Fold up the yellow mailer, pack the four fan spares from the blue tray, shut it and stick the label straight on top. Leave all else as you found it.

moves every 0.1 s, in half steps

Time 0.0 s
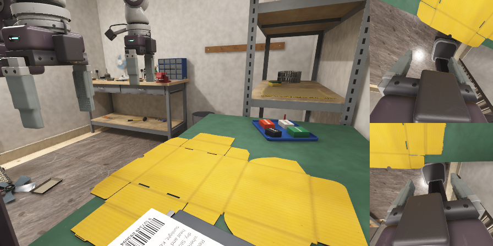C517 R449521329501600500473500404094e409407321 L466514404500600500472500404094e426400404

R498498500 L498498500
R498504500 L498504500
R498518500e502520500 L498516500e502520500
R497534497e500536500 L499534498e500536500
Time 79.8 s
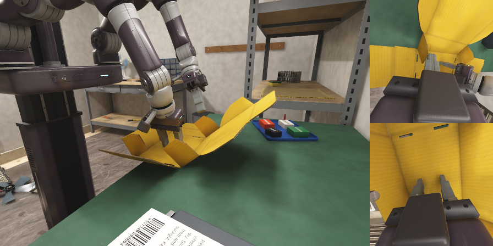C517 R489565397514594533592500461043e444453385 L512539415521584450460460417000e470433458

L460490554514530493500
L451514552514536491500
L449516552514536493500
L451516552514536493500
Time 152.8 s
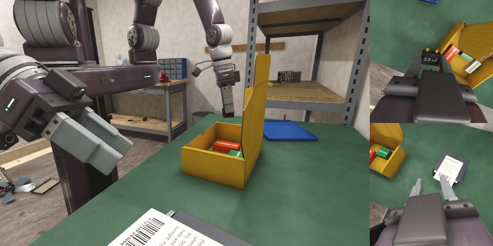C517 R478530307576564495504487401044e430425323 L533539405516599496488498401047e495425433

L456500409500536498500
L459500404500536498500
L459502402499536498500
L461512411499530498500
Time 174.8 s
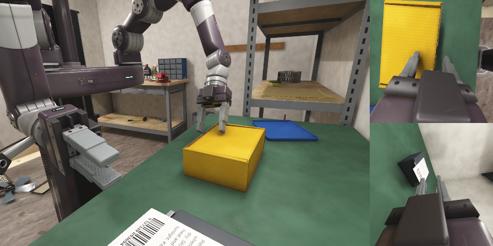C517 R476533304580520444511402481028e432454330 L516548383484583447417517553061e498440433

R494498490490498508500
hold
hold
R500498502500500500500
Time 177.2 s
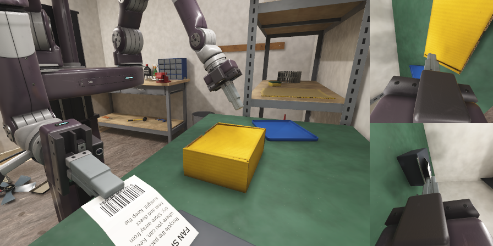C517 R477536300580521444517402488000e432458329 L539532386541584465425553540000e481431436

R482432516 L516490512524500528500
R485446513 L514490511524500528500
R492472506 L514490511524500528500
L516488510516502526500
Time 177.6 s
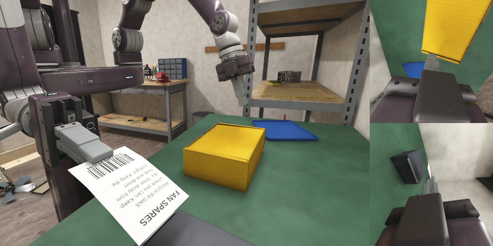C517 R475528302580521444517402488000e430448331 L541530388525595479418532547000e486433434

L515488506502504527500
L510490502493504521500
hold
L499496504498502501500
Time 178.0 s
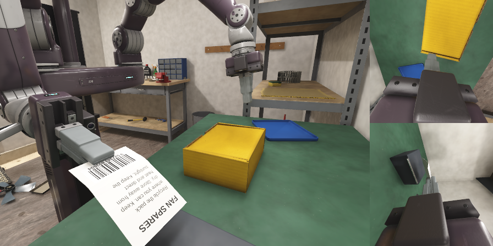C517 R475528301580521444517402489000e429448330 L544529388510597478415520549000e491435435

hold
hold
R522500536500498500500 L500500502
R547500573
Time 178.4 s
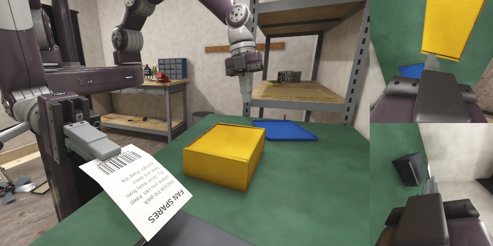C517 R478528306581521445517402488000e432448332 L544528388511597478415520549000e491435435

R555498589501496502500
R556500591
R555500587500496500500
R554502587500494500500
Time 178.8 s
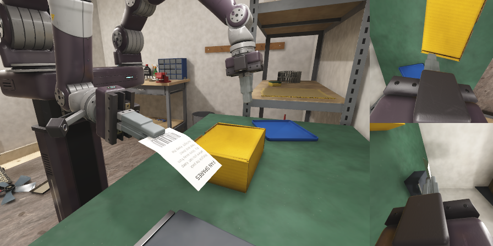C517 R490528325582522447518402488000e448448348 L544529388511597478415521549000e491435435

R552500586500494500500
R554500587500494500500
R555500587
R556500585500496500500
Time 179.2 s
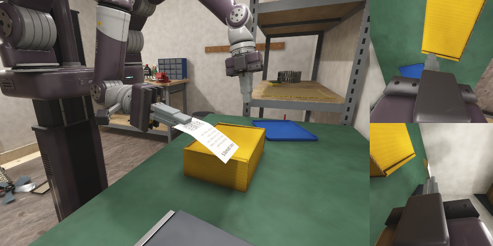C517 R502529343584522450519402489000e459448368 L544529388511597478415521549000e491435435

R554500587
R554500585498498500500
R552500584
R554500585500498500500e504502546 Le507492497
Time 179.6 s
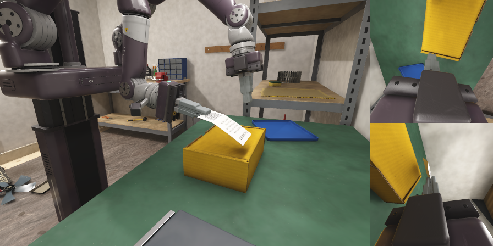C517 R514529361584521451519402490000e463449388 L544529388511597478415521549000e491435435

R554498585
R549498579499500498500
R529500552
R508498518
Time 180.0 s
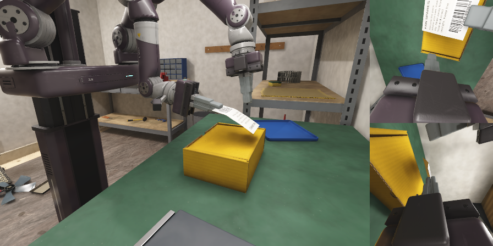C517 R523529375585520451518402490000e463450401 L544529388510597478415520549000e491434435

hold
hold
hold
hold
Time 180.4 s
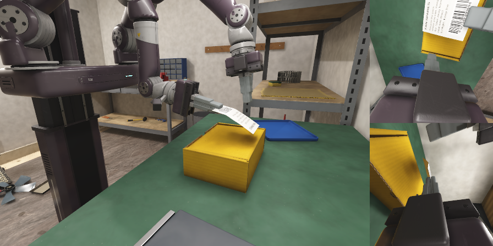C517 R523529375585520451518402490000e463450401 L544529388511597478415521549000e491434435

R499498498
hold
R497498497
hold
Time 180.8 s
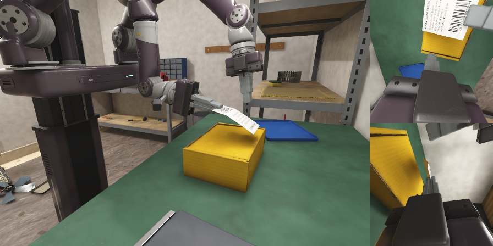C517 R523529374585520451518402490000e463450401 L544529388511597478415521549000e491434435

hold
hold
R499516506 L496514464507498496500
R498534510 L495532427514496493500
R496538507 L495540408516496492500
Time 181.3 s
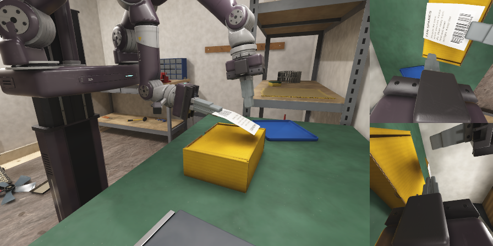C517 R523533375585520451518402490000e464454402 L544532381513598483415520549000e491439428

R493532504502500500500 L496536413513496489500
R490528506 L494522445508496492500
R488526507 L494510480
R488526509 L496528493
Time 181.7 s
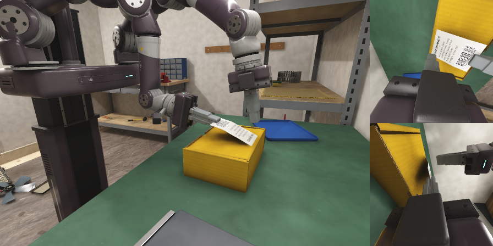C517 R521540376585521451518402489000e465460403 L544537369518598490415521548000e490449419

R488524507 L494552492
R493516503 L494554490
R498504500500500500517 L495536495
L496516499
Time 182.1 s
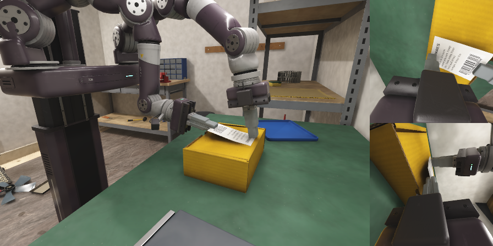C517 R520543377585521451518402489004e465463404 L543547367518598490415521548000e491456417

L498504501
hold
R496498501
R477494511500498500500
